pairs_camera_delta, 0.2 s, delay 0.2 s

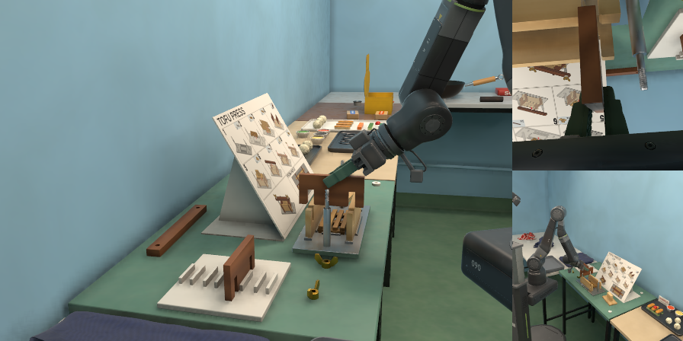R 153 18 1055, -75 54 38, -28 26 -92, 11. Base. Camera 438, -3 -96 -26

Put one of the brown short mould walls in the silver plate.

position x=-1 y=+9 z=+2 grip=-11
